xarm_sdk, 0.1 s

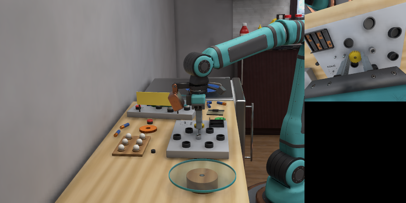R 391 283 929, 0 0 -100, -15 99 0, 33. Camera 142 1534 1392, 31 -91 -28, -95 -31 -6
arm.set_servo_cartesian([390.8, 282.9, 928.9, -179.8, 0.0, -171.6])
arm.set_gripper_position(258)

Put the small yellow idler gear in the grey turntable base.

arm.set_servo_cartesian([390.6, 283.2, 926.9, -179.8, 0.0, -171.6])
arm.set_gripper_position(181)
